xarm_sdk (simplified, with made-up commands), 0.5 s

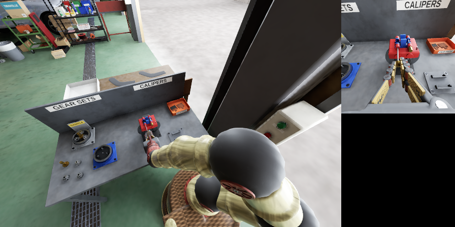R 454 190 211, 82 5 -57, 6 -100 1, 12. Camera 44 169 931, 58 -20 -79, -32 -95 0
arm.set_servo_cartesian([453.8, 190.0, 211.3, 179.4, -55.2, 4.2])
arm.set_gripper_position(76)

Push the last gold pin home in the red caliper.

arm.set_servo_cartesian([483.1, 192.4, 220.0, 179.4, -49.9, 4.1])
arm.set_gripper_position(0)
